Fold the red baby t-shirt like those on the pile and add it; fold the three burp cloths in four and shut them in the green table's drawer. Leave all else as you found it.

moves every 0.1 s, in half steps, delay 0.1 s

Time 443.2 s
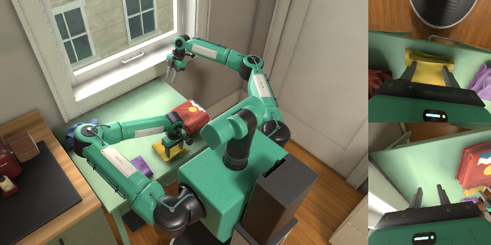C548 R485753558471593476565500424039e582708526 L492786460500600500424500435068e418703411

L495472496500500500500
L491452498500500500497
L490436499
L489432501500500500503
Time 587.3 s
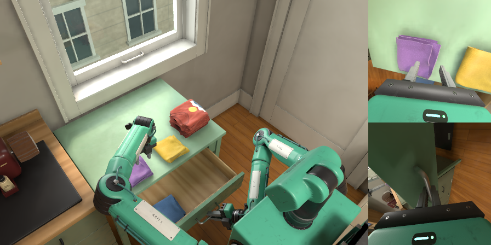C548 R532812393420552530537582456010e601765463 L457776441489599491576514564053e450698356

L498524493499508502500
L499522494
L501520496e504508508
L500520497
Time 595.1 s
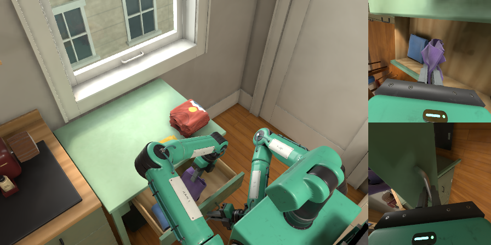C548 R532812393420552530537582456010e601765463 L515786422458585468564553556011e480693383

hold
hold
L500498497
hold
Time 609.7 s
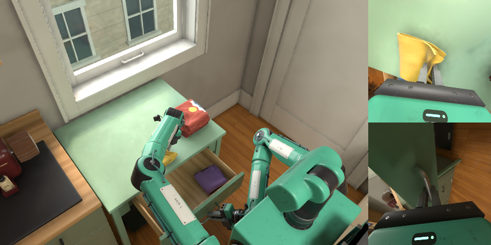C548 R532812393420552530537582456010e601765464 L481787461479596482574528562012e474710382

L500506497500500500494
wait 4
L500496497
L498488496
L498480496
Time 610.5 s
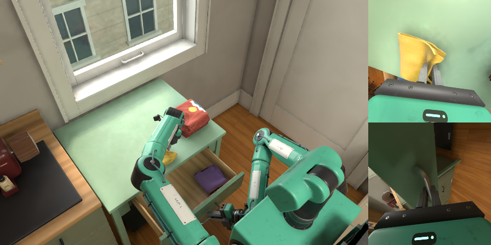C548 R532812393420552530537582456010e601765464 L481787461479596482573528562012e474710382

L498474496
L497470495
L495470493
L495466493
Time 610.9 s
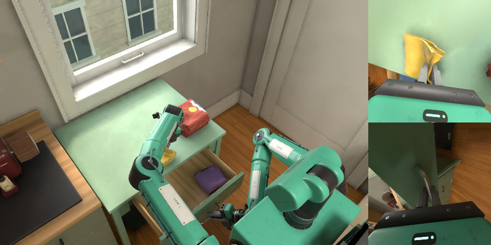C548 R532812393420552530537582456010e601765463 L480781460479596482574527562012e472707381

L495464491
L493460489
L493456486499500502500
L493456484
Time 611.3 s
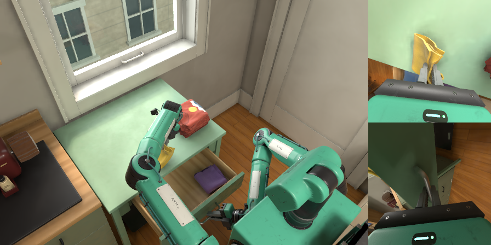C548 R532812393420552530537582456010e601765464 L478773459479596482574527562012e471703379

L493456484499500502500
L493460484
L496462483499500502500
L499464479
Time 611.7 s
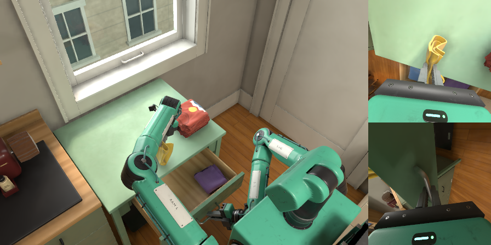C548 R532812393420552530537582456010e601765464 L477765455478596482573529562012e468697376

L504464473497500503500
L511466465e491470482
L517468460496500502500
L523476457496500502500
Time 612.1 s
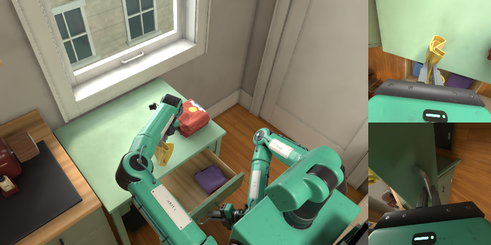C548 R532812393420552530537582456010e601765464 L478757449476595481573530561012e466691372

L526484456497500503500
L531492453496500505500
L536496450495500506500
L543500445495498506500
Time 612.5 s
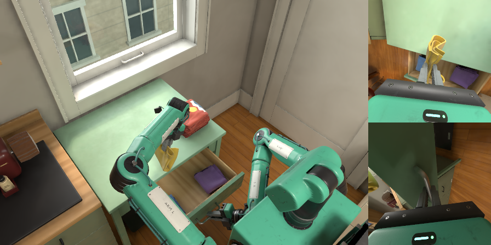C548 R532812393420552530537582456010e601765464 L484755440474594479572534560012e463686367

L547504440495498506500
L548504439494500508500
L547504440494500508500
L539506449494500508500
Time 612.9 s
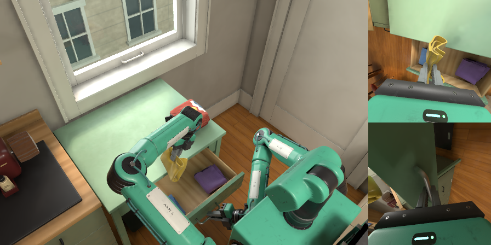C548 R532812393420552529537582456010e601765464 L494756427469592476570539559012e462683365

L533510457494500508500
L528514466494500508500
L523520472496500507500
L519530477496500507500
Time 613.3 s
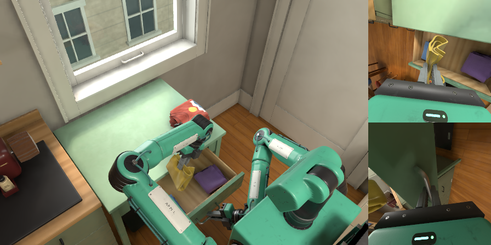C548 R532812393420552529537582456010e601765464 L501759419464589472568546558012e463682365

L518538478495500509500
L517544480494500508500
L513546485495500506500
L509546489496498507500
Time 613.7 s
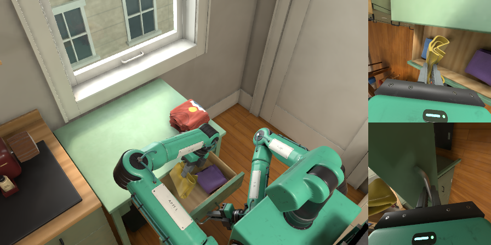C548 R532812393420552530537582456010e601765464 L505767415459586469565551556012e466685369

L505544491496500507500
L504538495495500506500
L503536497495500506500
L501534498496500505500
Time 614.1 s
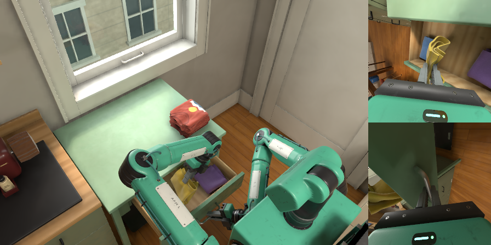C548 R532812393420552530537582456010e601765464 L506777414456583466562556555012e468691374

L501534498496500505500
L503534500498500506500
L502530501498500506500
L500518500
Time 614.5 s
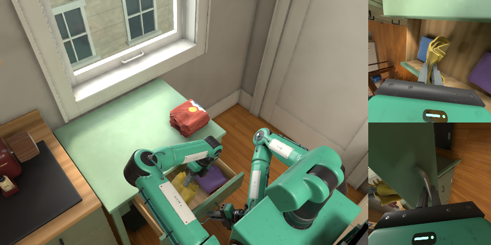C548 R532812393420552530537582456010e601765464 L506785414453580464560559553012e471696378

hold
hold
hold
hold
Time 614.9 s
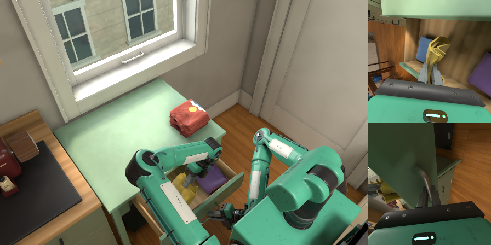C548 R532812393420552530537582456010e601765464 L506786414452580464560560553012e472698379

hold
hold
hold
hold
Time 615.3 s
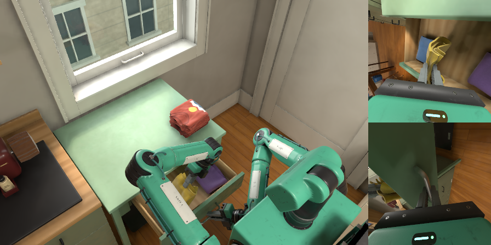C548 R532812393420552530537582456010e601765464 L506786414452580464560560553012e472698379

L504502501497494503500
L509508505496488505500
L512510507496488505500
L512512507496490505500
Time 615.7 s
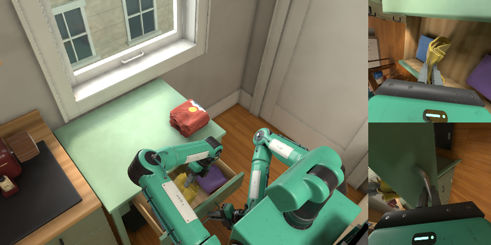C548 R532812393420552530537582456010e601765464 L507788415453578459556562555012e474699380

L513512506497492503500
L511512506
L509514508
L512516507502498501500
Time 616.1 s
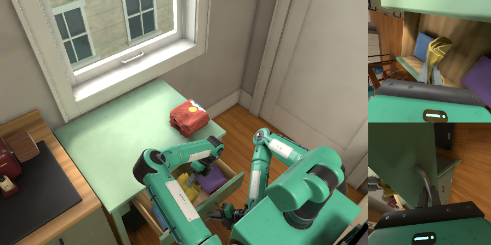C548 R532812393420552530537582456010e601765464 L510791417454577456552564557012e477702383

L514516509
L514516509502500501500
L514516509504500501500
L512518510
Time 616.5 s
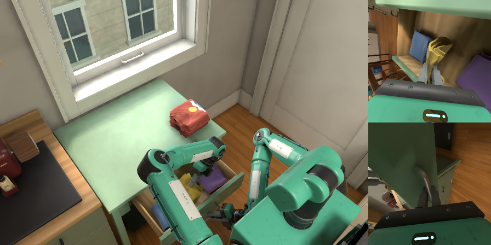C548 R532812393420552530537582456010e601765463 L513795419453577457552563557012e480706386

L512518510504500498500
L512520507505502497500
L512520507508502494500e503508503
L512522507509504492500
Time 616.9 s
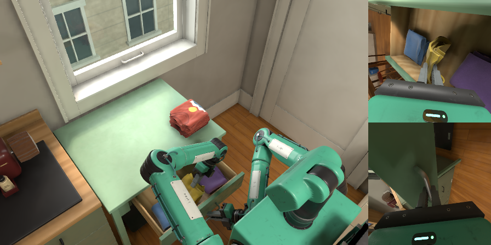C548 R532812393420552530537582456010e601765463 L515799421455580460553560559012e482709387

L511520506509504492500
L509522505510504490500
L508522506512504489500
L507520504510506488500
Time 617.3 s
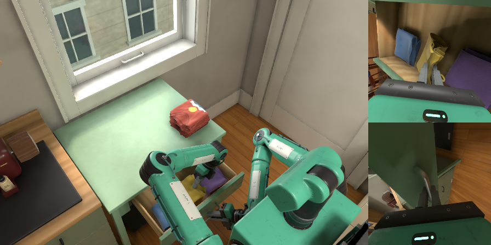C548 R532812393420552530537582456010e601765464 L517804423459585467559552561012e481710387

L507520504511506486500
L505520504514506486500
L503520503514506486500
L503518500513506485500
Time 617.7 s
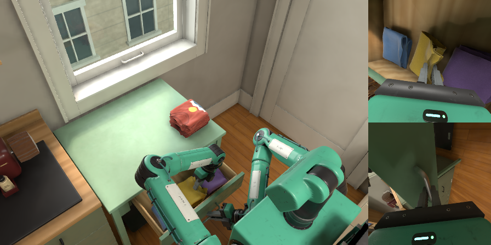C548 R532812393420552530537582456010e601765464 L519809424466591476566541563011e477712384

L503518500513504485500
L500516500514504486500
L501514498513504485500
L500514497511502486500
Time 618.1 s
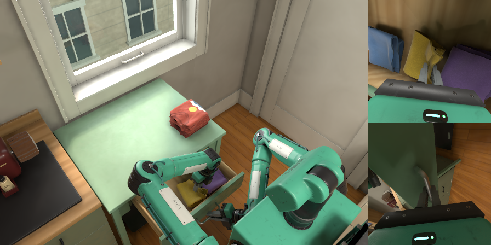C548 R532812393420552530537582456010e601765464 L519813425475596486572528563011e471714380

L500510497508502491500
hold
hold
L500490500496498505500
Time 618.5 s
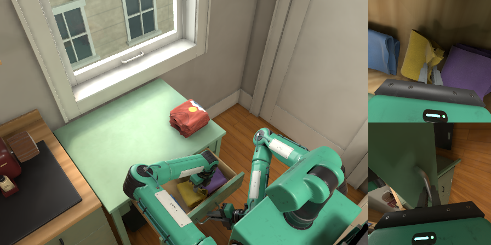C548 R532812393420552530537582456010e601765464 L519814425481598491574521564011e467715377

L500474500492498509500
L503468503490500512500
L506470505490500512500
L506474505490498512500
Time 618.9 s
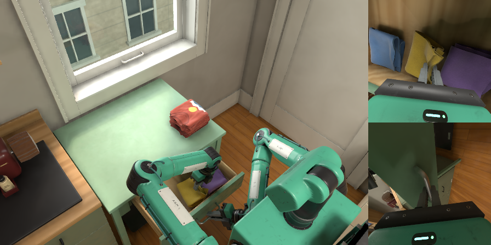C548 R532812393420552530537582456010e601765464 L520809425474596485572529563011e470713379

L506478505490500512500
L508484506489500514500
L512488507489498514500
L514488511489500514500
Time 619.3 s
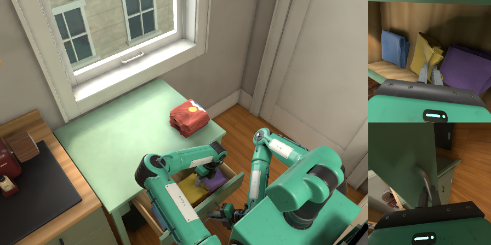C548 R532812393420552530537582456010e601765464 L521805427466591477569541560011e477711384

L514490511490500512500
L515492510490500512500
L515494510491500511500
L514498509492500509500
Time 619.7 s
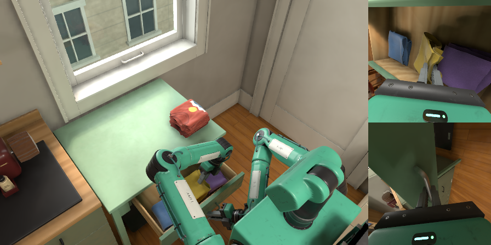C548 R532812393420552530537582456010e601765464 L524804430458586470564551557011e486712390

L512502507492498509500
L512506507494498511500
L509508508495500509500
L511510506495500506500
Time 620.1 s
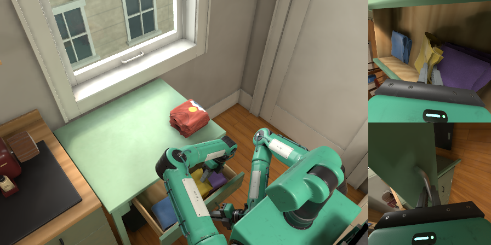C548 R532812393420552530537582456010e601765464 L527805432453581466560558555011e494714393

L509510505495500506500
L506506502
hold
hold
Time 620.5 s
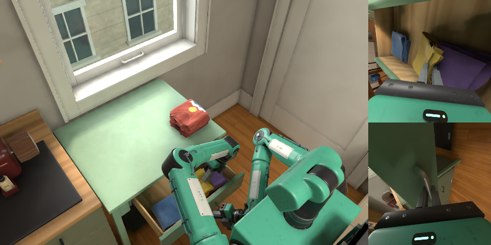C548 R532812393420552530537582456010e601765463 L528807434450579464558562553011e499717395

L500500500506500492500
L503502503513500485500
L504504501515502481500
L504504501517502480500
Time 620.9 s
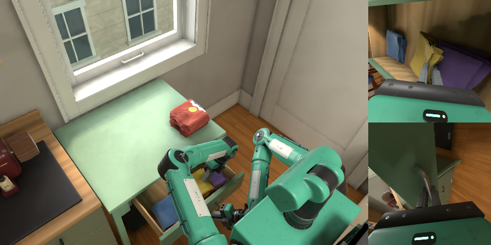C548 R532812393420552530537582456010e601765464 L529807434456584469562554556011e496716394

L503502503517500480500
L505502504517500480510
L507500504518502478500
L509496505518502478517
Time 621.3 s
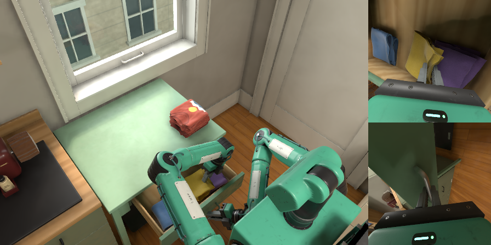C548 R532812393420552530537582456010e601765464 L530808435468593480570537561021e487715390

L509494505518502478500
L509494505518502478511
L509494505518500478500
L509492505518500478500
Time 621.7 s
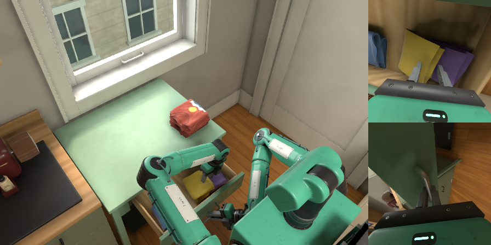C548 R532812393420552529537582456010e601765464 L532807436484598493575517564042e478715385

L503480503511502486500e474488481
L500466500506500492500e483478489
Re503496500 L501462498504500495500e486482489
L501464498505500497500
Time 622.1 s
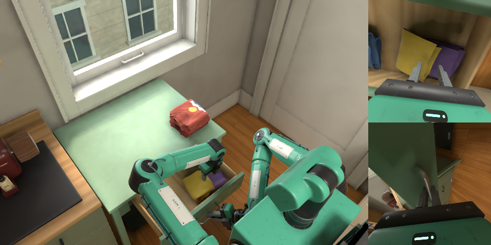C548 R532812393420552529537582456010e601765464 L533802437493600501576505565042e472712381

L501474498504500495500
L498476499505500494496
L495484493505502494500
L489486488506502492493
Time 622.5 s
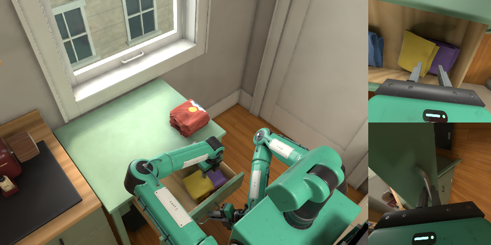C548 R532812393420552529537582456010e601765464 L532797437497600504576499564038e468710378

L478488479506500492500
L470490473508500491496
L464494468509500489500
L463496467509500489500
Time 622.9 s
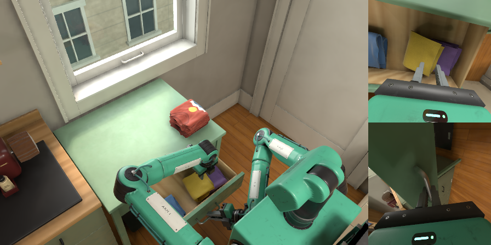C548 R532812393420552529537582456010e601765464 L527795433503599510577491564030e461709371

L477496478505500494500
L494498492
hold
hold
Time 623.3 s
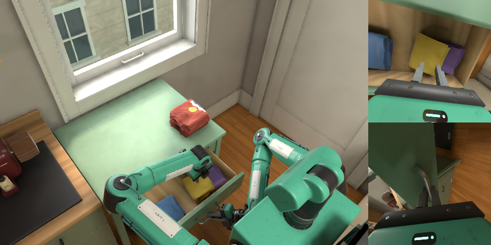C548 R532812393420552530537582456010e601765464 L523795429507599513576486563030e454710363

L491510492496504505493
L479520488492508509485
L477524487491510511500
L482524488494508511494
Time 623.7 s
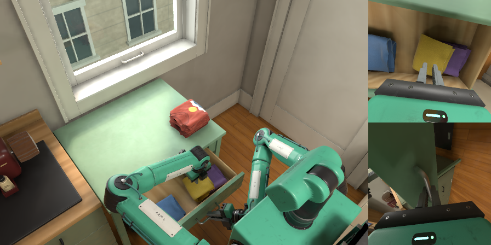C548 R532812393420552530537582456010e601765464 L520798428503600509579492561015e454710363

L483526489495508509500
L485526490494506508493
L491526492495504506500
L495526496
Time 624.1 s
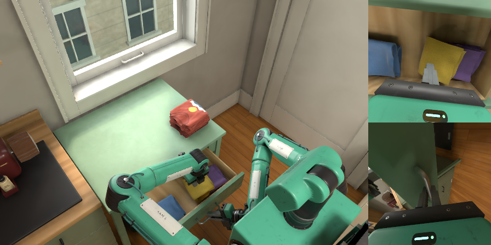C548 R532812393420552530537582456010e601765464 L517804426498600504582500557000e455712365

L497528497
L498530496e505516507
L500532497
L501532498
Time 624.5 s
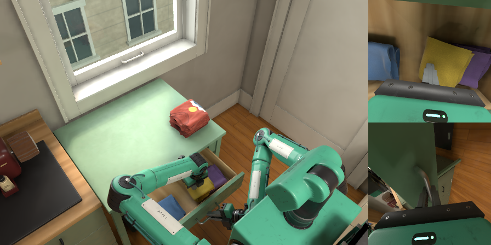C548 R532812393420552530537582456010e601765463 L516810425497600504583500556000e456715366

L498526499
L500516497
L498508496
L495504493
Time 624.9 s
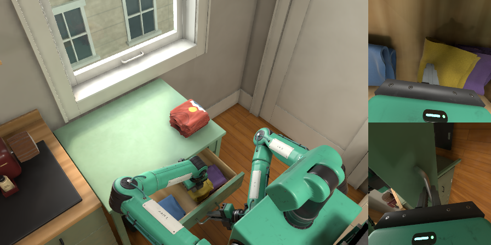C548 R532812393420552530537582456010e601765463 L516815425497600504583500556000e456718366

L490502490
L487500487
L481500485500498500500
L477502481
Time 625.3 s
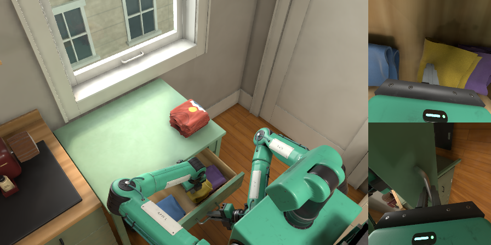C548 R532812393420552530537582456010e601765463 L514815423497600504583500556000e455718365

L475502477499498502500
L473500476499496502500
L473500476500496500500
L475502477500496500500
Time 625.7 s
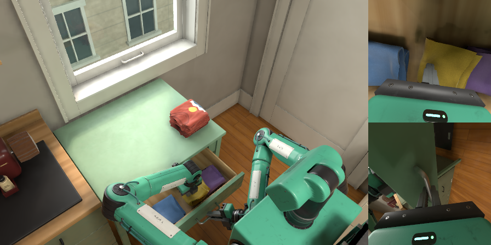C548 R532812393420552530537582456010e601765463 L509815420497600504582500558000e451718360

L477502478e485492480
L480500481500498500500
L486500486
L490500490
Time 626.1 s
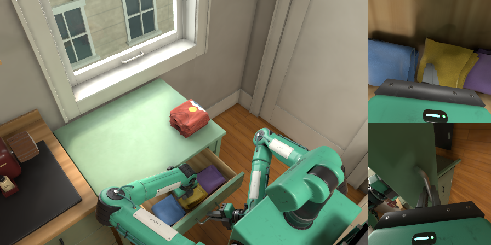C548 R532812393420552530537582456010e601765464 L504815415497600504580500560000e448716355

L495496493
L497488497
L498476499
L500466497
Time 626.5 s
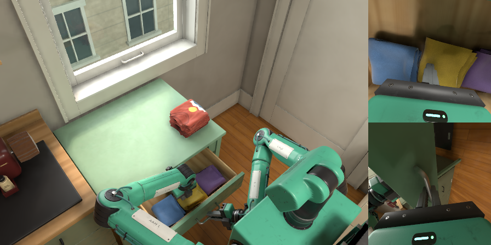C548 R532812393420552530537582456010e601765464 L503814414497600504580500560000e447715354

L503460497
L503458500500498500510
L503458500500498500508
L503460500500500500512
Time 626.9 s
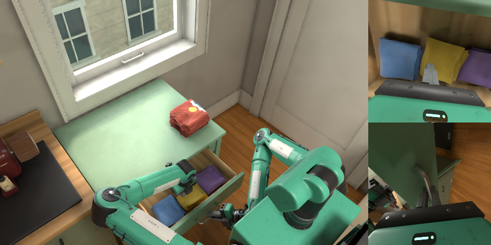C548 R532812393420552530537582456010e601765464 L503805414497600504580500561000e446711352

L506456502500500500500
L509454502498498499518e503470500
L507452504
L511448506500498500506
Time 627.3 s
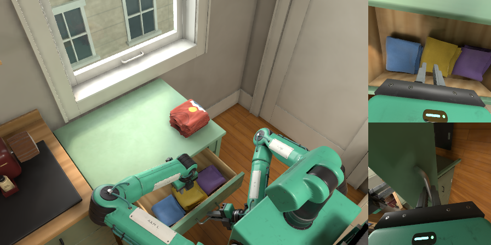C548 R532812393420552530537582456010e601765464 L504796415497600504579500561018e446705351

L513446506500496500500
L513444506498496499506
L515440507498496499500
L515444507498496499500
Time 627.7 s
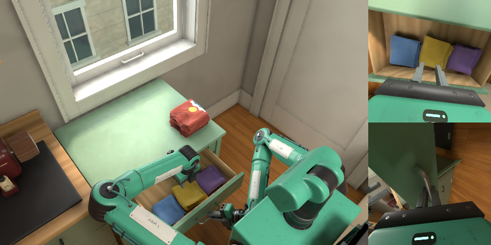C548 R532812393420552530537582456010e601765464 L507784417498600503578500563030e447699351

L510464503
hold
hold
hold
hold
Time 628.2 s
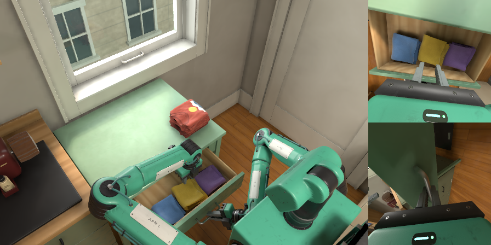C548 R532812393420552530537582456010e601765464 L508778417498600503577500564030e448695351

L523512519498500506492
L543528538494500511485
L553536546493500512500
L548534539493498512493e561516576
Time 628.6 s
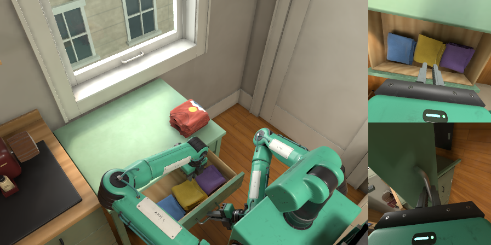C548 R532812393420552530537582456010e601765464 L514783423493600499577505564015e453697359

L543534536494498511500e561514568
L539536532495500509493
L534538528496500507500
L529538524496500507500
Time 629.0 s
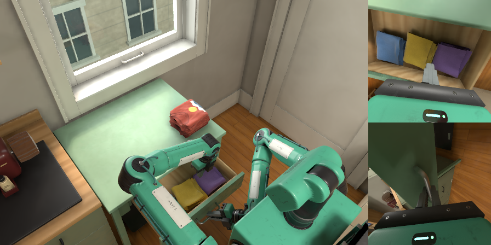C548 R532812393420552530537582456010e601765463 L523791431486599494575514564000e466700374

L526540519495500506500
L523540516495500506500
L520542514495500506500
L518542512496500505500
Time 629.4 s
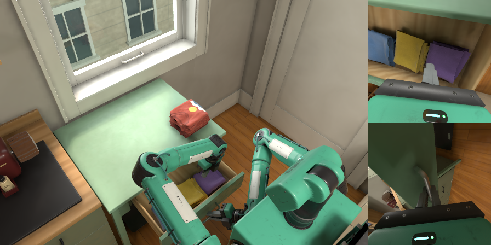C548 R532812393420552530537582456010e601765463 L528800436481598490574521564000e475706383

L515542510499500504500
L509540508499500504500
L506538502
L504534501
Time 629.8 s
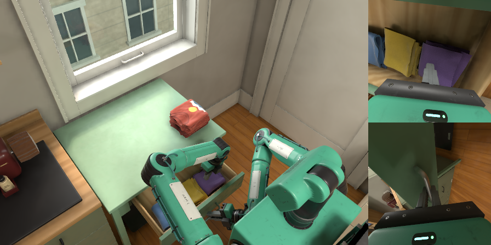C548 R532812393420552530537582456010e601765463 L531809438478597488573525563000e482713387

L501530498
L500520500
L503510503
L506502502
